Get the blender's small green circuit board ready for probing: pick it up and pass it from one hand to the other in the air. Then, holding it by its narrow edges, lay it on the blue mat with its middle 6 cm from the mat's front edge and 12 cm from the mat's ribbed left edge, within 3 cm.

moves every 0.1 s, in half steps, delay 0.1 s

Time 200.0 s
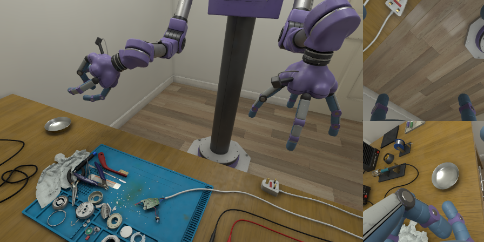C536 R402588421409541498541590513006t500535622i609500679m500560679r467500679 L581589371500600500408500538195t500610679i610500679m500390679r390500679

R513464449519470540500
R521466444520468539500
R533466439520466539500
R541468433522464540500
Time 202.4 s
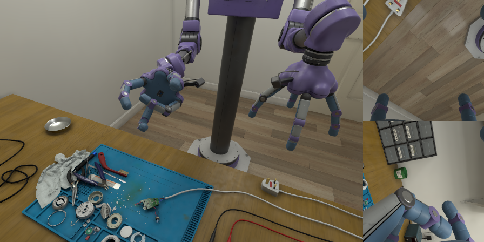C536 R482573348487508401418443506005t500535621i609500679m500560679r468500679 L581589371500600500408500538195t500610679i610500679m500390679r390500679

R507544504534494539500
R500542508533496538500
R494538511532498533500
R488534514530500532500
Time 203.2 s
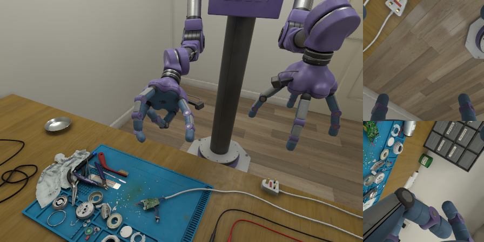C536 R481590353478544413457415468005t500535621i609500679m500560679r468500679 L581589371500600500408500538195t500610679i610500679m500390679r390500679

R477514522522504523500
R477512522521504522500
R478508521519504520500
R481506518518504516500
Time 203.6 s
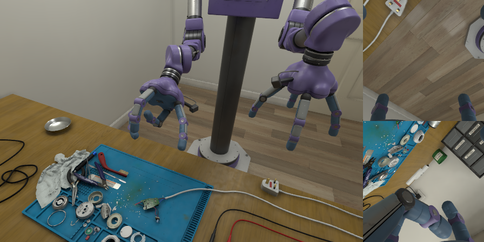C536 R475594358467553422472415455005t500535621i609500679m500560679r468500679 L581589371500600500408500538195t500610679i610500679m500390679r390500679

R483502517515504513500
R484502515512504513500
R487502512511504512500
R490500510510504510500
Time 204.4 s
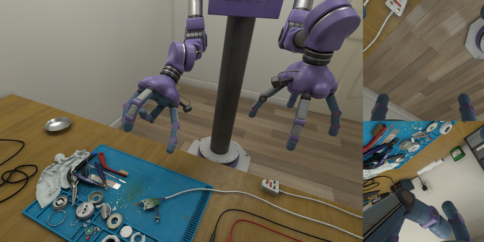C536 R469595364455559433483420442005t500535621i609500679m500560679r468500679 L581589371500600500408500538195t500610679i610500679m500390679r390500679

hold
hold
R499514490
R498530480501502501500
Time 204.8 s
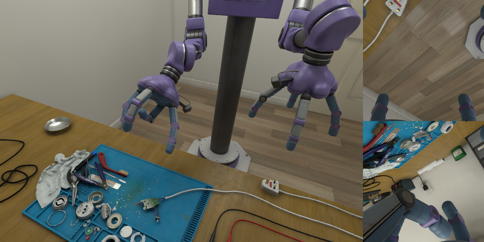C536 R469595364455559433483420442006t500535622i609500679m500560679r468500679 L581589371500600500408500538195t500610679i610500679m500390679r390500679

R495548472
R495560466500502500500
R495570463
R500572465499500501500
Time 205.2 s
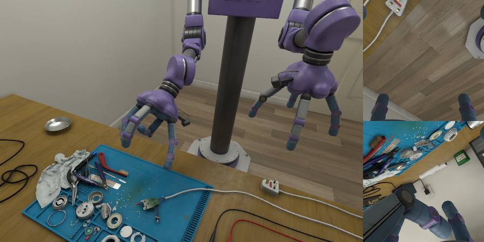C536 R468606357453559434483421442005t500535621i609500679m500560679r468500679 L581589371500600500408500538195t500610679i610500679m500390679r390500679

R502570473500498500500
R503566480
R502552487500496497500
R503536494
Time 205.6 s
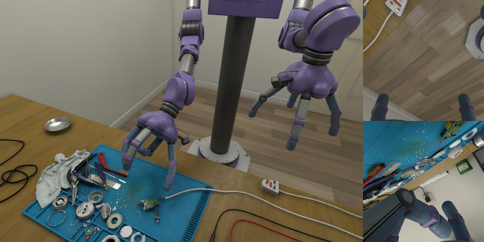C536 R468620352453559434483421441005t500535622i609500679m500560679r468500679 L581589371500600500408500538195t500610679i610500679m500390679r390500679

R501518499
hold
hold
hold
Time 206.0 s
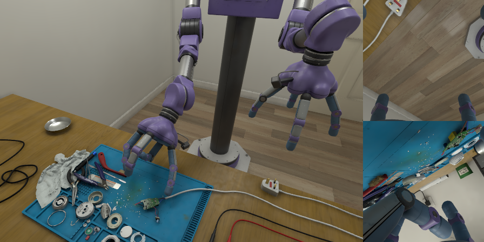C536 R468624351455559433483421441005t500535621i609500679m500560679r468500679 L581589371500600500408500538195t500610679i610500679m500390679r390500679

R506506494500496503500
R512512489501494504500
R516514488503492506500
R513512488501492504500
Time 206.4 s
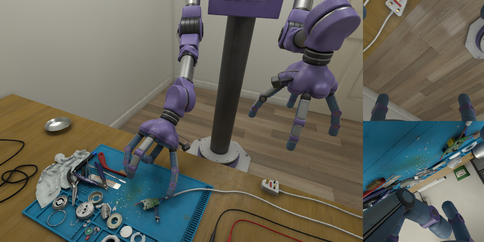C536 R470625350455558432487421441005t500535621i609500679m500560679r468500679 L581589371500600500408500538195t500610679i610500679m500390679r390500679

R510514493500494503500
R506514494500496503500
R503514497
R500510500
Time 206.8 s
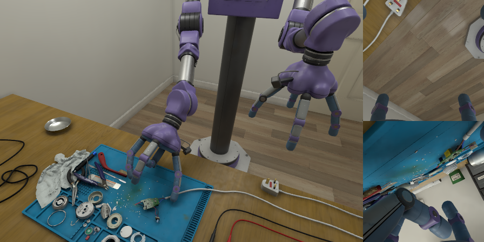C536 R472628348457557430491421440005t500535622i609500679m500560679r468500679 L581589371500600500408500538195t500610679i610500679m500390679r390500679

R497508508
R497504517
R497502523
R496500528
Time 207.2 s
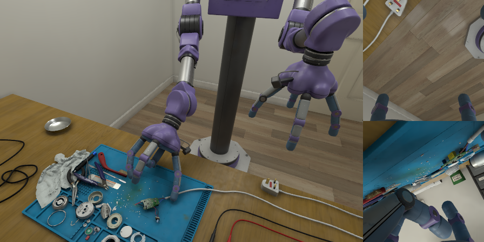C536 R471630350457558431491421440005t500535621i610501679m500560679r468500679 L581589371500600500408500538195t500610679i610500679m500390679r390500679

R495500532
R495500535
R495500535
R496500534
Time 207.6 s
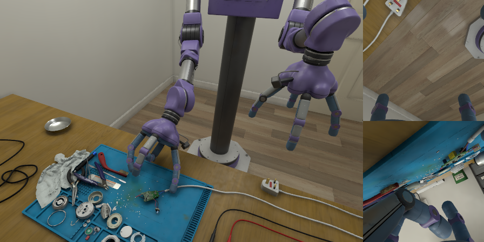C536 R470629357457558431491421440006t500535622i610501679m500560679r468500679 L581589371500600500408500538195t500610679i610500679m500390679r390500679

R498500535
R498502535
R499502534
R501500533
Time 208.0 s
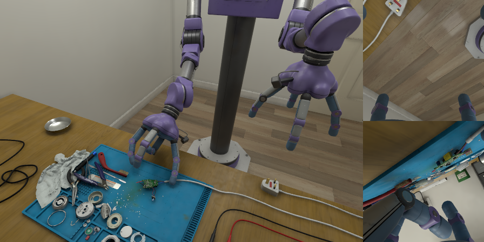C536 R470629366457558431491421440005t500535621i610501679m500560679r468500679 L581589371500600500408500538195t500610679i610500679m500390679r390500679

R501500530
R501500518
hold
hold
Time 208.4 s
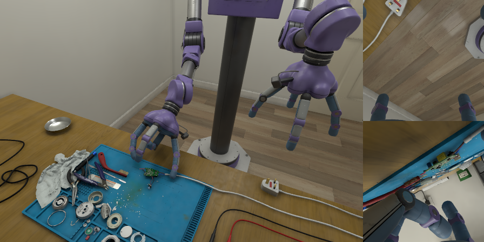C536 R470629370457557431491421440005t500535621i610501679m500560679r468500679 L581589371500600500408500538195t500610679i610500679m500390679r390500679

hold
hold
hold
hold
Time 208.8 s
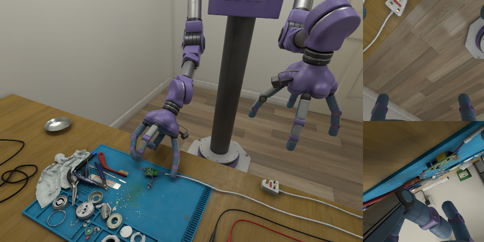C536 R470629370457557431491421440005t500535621i610501679m500560679r468500679 L581589371500600500408500538195t500610679i610500679m500390679r390500679

hold
hold
R500490497
R500480497
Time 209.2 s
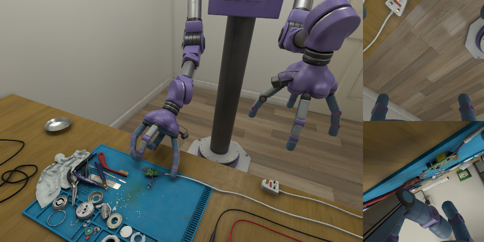C536 R470629370457558431491421440005t500535621i610501679m500560679r468500679 L581589371500600500408500538195t500610679i610500679m500390679r390500679

R502474496506498497500
R504476493510496493500
R506482492513492490500
R509494492519488488500
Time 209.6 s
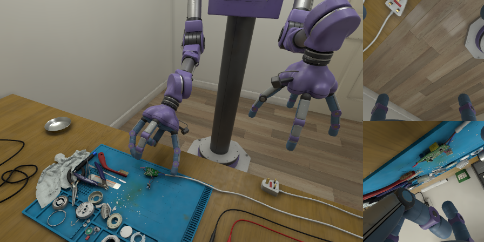C536 R471624369460562432490424436005t500535622i610500679m500560679r468500679 L581589371500600500408500538195t500610679i610500679m500390679r390500679

R509498489524486485500
R512498486527484482500
R512498489527484482500
R512498489527484482500
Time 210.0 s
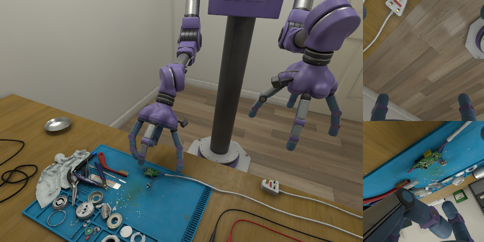C536 R474624367474577441490437423005t500535621i610500679m500560679r468500679 L581589371500600500408500538195t500610679i610500679m500390679r390500679

R512498489527484482500
R509498489526486484500
R507498490522488485500
R507498490517490486500
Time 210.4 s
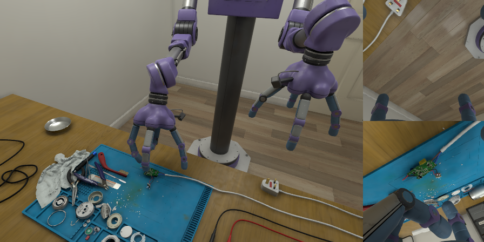C536 R477625365491589456493455411006t500535622i610500679m500560679r468500679 L581589371500600500408500538195t500610679i610500679m500390679r390500679

R506498494513492490500
R503498497510494493500
hold
hold
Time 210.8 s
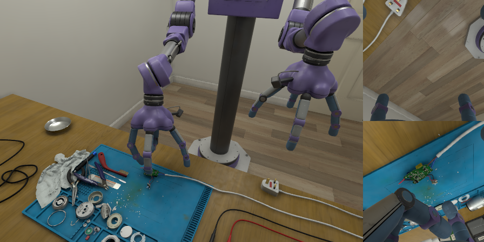C536 R478624364498593462495462408005t500535621i610500679m500560679r468500679 L581589371500600500408500538195t500610679i610500679m500390679r390500679

hold
hold
Ri499500499
Ri484500505
Ri481500505
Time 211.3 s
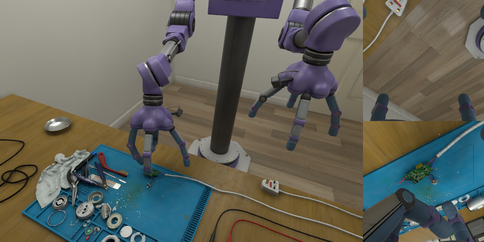C536 R478624364498593462495462408005t500535621i609500679m500560679r468500679 L581589371500600500408500538195t500610679i610500679m500390679r390500679

Ri481500505
Ri481500503
Ri481500502
Ri481500501
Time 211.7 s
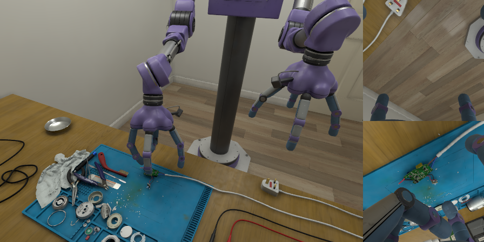C536 R478625364498593462495462408005t500535621i587500684m500560679r468500679 L581589371500600500408500538195t500610679i610500679m500390679r390500679

Ri481500500
Ri481500499
Ri481500498
Ri482500497
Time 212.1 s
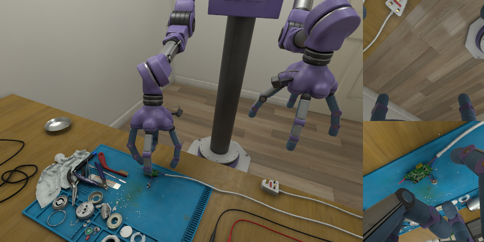C536 R478625364498593462495462408005t500535621i563500685m500560679r468500679 L581589371500600500408500538195t500610679i610500679m500390679r390500679

Ri482500496
R500502500i483500496
R500508497497504500500i486500497
R497514494496508501500
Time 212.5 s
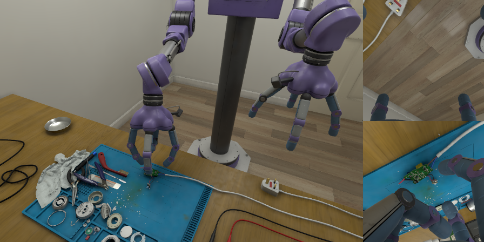C536 R478625364498593462495462408006t500535622i541500681m500560679r468500679 L581589371500600500408500538195t500610679i610500679m500390679r390500679

R496518493493510501500i496500499
R496518493492510500500
R499522496494508500500
R499520496496506501500
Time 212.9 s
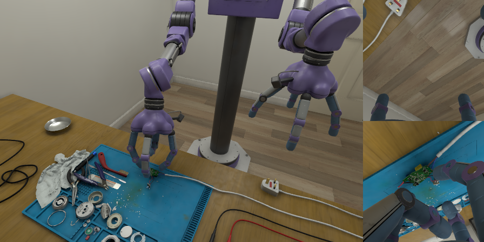C536 R477628363495591459489458410005t500535621i533500679m500560679r468500679 L581589371500600500408500538195t500610679i610500679m500390679r390500679

R499516496
R500514500
R500508500
hold
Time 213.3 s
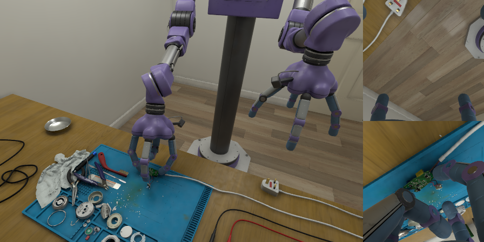C536 R477632362494590457487456411006t500535622i532500679m500560679r468500679 L581589371500600500408500538195t500610679i610500679m500390679r390500679

hold
Ri501499500
Rr508500500
Ri495499500
Ri492499500r508500500
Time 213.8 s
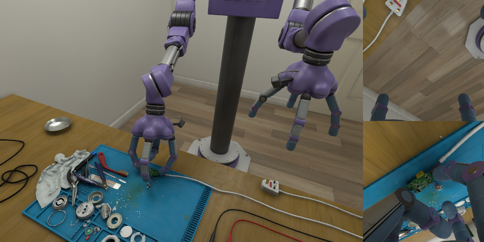C536 R477632362494590457487456411005t500535621i532500678m500560679r469500679 L581589371500600500408500538195t500610679i610500679m500390679r390500679

Rr510500498
Rr509500499
R500502500i497500500r509500498
Rr511500497
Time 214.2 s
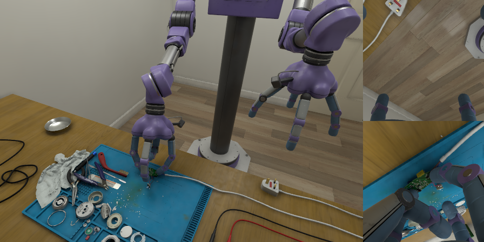C536 R477632362493590457487456411005t500535621i526500679m500560679r475500681 L581589371500600500408500538195t500610679i610500679m500390679r390500679

hold
hold
hold
hold
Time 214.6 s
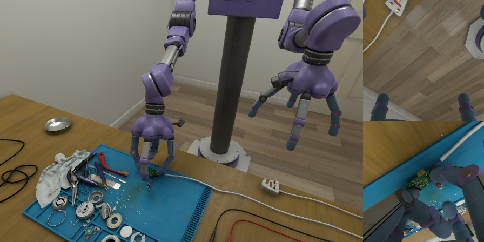C536 R477632362493590457487456411006t500535622i527500680m500560679r477500682 L581589371500600500408500538195t500610679i610500679m500390679r390500679

Ri492500500r510500498
Ri490500498r517500492
Rr517500491
hold
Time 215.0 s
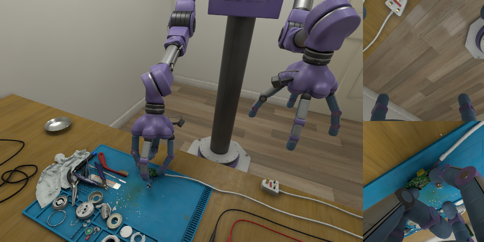C536 R477631362494590457487456411005t500535621i526500681m500560679r477500683 L581589371500600500408500538195t500610679i610500679m500390679r390500679

hold
hold
hold
hold
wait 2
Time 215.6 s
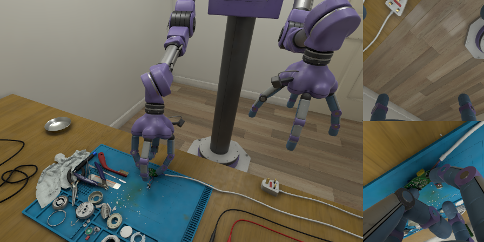C536 R477631362494590457487456411005t500535621i525500681m500560679r476500682 L581589371500600500408500538195t500610679i610500679m500390679r390500679

hold
hold
R503494500 L500506500500498503500
R503484500500502500500 L500512500501496507500
R506478500500506500500 L504518502501494510500
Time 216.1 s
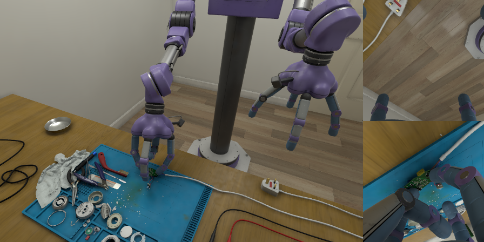C536 R477631362494590457487457411006t500535622i526500681m500560679r477500682 L581590371499600500407499538195t500610679i610500679m500390679r390500679

R508478503500512500500i488500495r514500493 L504518502501492513500
R513488507501518501500i486501494 L504520502501492516500
R514496509503524500500r512499494 L506522500500492517500
R517498509501528499500 L506526500501490518500
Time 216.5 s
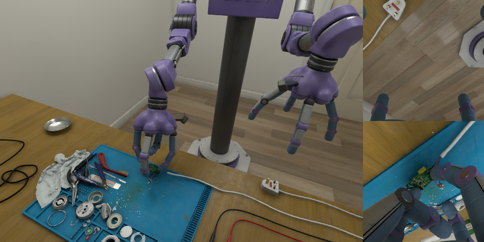C536 R478627363490590458480457412005t500535621i529499683m500560679r480501681 L581594372490600501406491533195t500610679i610500679m500390679r390500679

R515498510501528499500 L507526502501488521500
R518500513501528499500 L508524503501486521500
R518498510503530500500 L508522503501486521500
R517500512503530500500 L508518503501486524500
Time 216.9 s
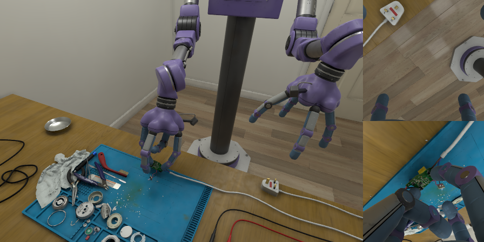C536 R481627365483591462461458418005t500535621i529500683m500560679r480500681 L582599372476597500406477524195t500610679i610500679m500390679r390500679

R518498510501530499500 L511516503501486524500
R517498512501528499500 L511512503499486523500
R518498510503528500500 L511512503501486521500
R518500510503530500500 L513510505502486523500
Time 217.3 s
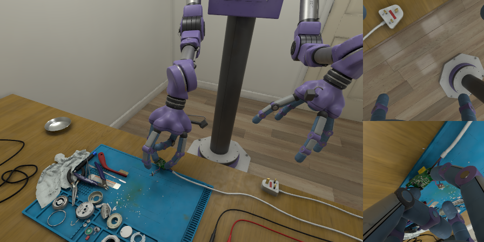C536 R485627368475592468442460429005t500535622i529500683m500560679r480500681 L584602372459591496410460513195t500610679i610500679m500390679r390500679

R518498510501530499500 L514506503502486523500
R517498512501530499500 L513504505499486523500
R519500512504528499500 L514500506499486523500
R522498512504528499500 L517496506502486523500
